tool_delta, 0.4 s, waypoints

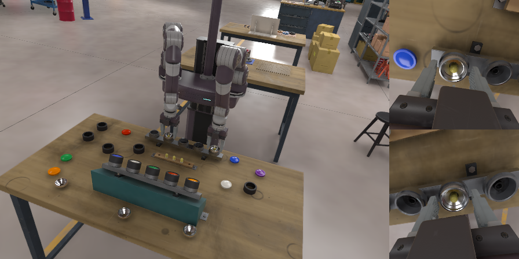R -59 833 1264, 0 100 1, -94 0 34, 61. L 190 832 1176, 0 100 -1, -94 0 34, 61. Base. Camera 1752, 5 53 85, 100 -10 0

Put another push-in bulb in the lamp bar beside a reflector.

R503499490 L501499492500500500500 B500500500
